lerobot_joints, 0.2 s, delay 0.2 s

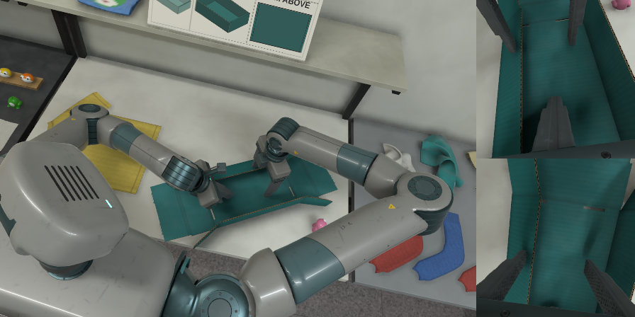R joints 108 51 -121 121 -91 68 -59, 519 -267 806, 4 3 -100, -80 -60 -5, 97. L joints 62 6 -85 124 -144 86 56, 443 -182 780, 35 -48 -81, -80 -60 0, 0. Torso joints 590. Base. Camera -39 -209 1745, 54 3 -84, 28 -95 14
{"right_j1.pos": 108.0, "right_j2.pos": 50.6, "right_j3.pos": -120.9, "right_j4.pos": 121.3, "right_j5.pos": -90.7, "right_j6.pos": 67.5, "right_j7.pos": -58.9, "right_grip.pos": 76, "left_j1.pos": 62.1, "left_j2.pos": 6.3, "left_j3.pos": -85.2, "left_j4.pos": 123.8, "left_j5.pos": -143.8, "left_j6.pos": 86.3, "left_j7.pos": 56.3, "left_grip.pos": 0, "t1.pos": 590.5, "forward.pos": 0.0, "left.pos": 0.0, "turn_left.pos": 0.0}

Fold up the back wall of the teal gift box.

{"right_j1.pos": 107.2, "right_j2.pos": 49.4, "right_j3.pos": -121.6, "right_j4.pos": 120.1, "right_j5.pos": -89.7, "right_j6.pos": 68.4, "right_j7.pos": -59.5, "right_grip.pos": 75, "left_j1.pos": 62.1, "left_j2.pos": 6.3, "left_j3.pos": -85.5, "left_j4.pos": 123.2, "left_j5.pos": -143.7, "left_j6.pos": 86.4, "left_j7.pos": 56.2, "left_grip.pos": 0, "t1.pos": 589.4, "forward.pos": 0.0, "left.pos": 0.0, "turn_left.pos": 0.0}
